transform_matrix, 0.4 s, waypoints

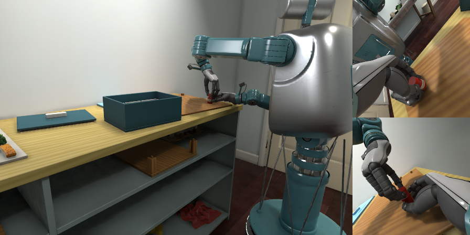R 494 157 829, 41 88 -24, 91 -42 0, 27, tips 16 25 124, 24 67 126, 6 67 125. L 497 165 863, 1 -1 -100, 100 3 0, 21, tips 15 -29 124, 24 -63 125, 7 -65 125. Base. Camera -412 1042 1068, 79 -56 -27, -57 -82 2
right matrix: 0.104 0.906 0.410 0.494 0.221 -0.423 0.879 0.157 0.970 -0.001 -0.244 0.829; gripper: 0.027; thumb: 0.016 0.025 0.124; index: 0.024 0.067 0.126; middle: 0.006 0.067 0.125
left matrix: -0.032 0.999 0.005 0.497 0.999 0.032 -0.012 0.165 -0.012 0.005 -1.000 0.863; gripper: 0.021; thumb: 0.015 -0.029 0.124; index: 0.024 -0.063 0.125; middle: 0.007 -0.065 0.125
base: 0.000 0.000 0.000

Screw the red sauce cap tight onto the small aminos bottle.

right matrix: 0.104 0.907 0.409 0.495 0.222 -0.422 0.879 0.158 0.970 -0.001 -0.245 0.829; gripper: 0.024; thumb: 0.015 0.027 0.124; index: 0.024 0.065 0.125; middle: 0.006 0.066 0.125
left matrix: 0.041 0.999 0.002 0.496 0.999 -0.041 0.003 0.165 0.003 0.001 -1.000 0.862; gripper: 0.005; thumb: 0.016 -0.047 0.118; index: 0.023 -0.055 0.122; middle: 0.006 -0.056 0.122
